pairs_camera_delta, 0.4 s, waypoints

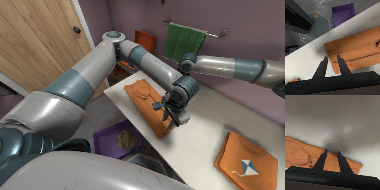R 187 3 644, -8 58 81, 65 65 -39, 43. L 131 149 502, 0 64 77, -38 -71 59, 40. Base. Head 18 50. Camera 569, 0 -64 -77

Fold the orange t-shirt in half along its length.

R: position x=+30 y=+79 z=-64 rotation rx=-3.4 ry=+6.5 rz=+2.8 | L: position x=-28 y=+24 z=-6 rotation rx=+0.0 ry=-4.3 rz=-5.3 | base forward=+0 left=+0 turn_left=+0.0
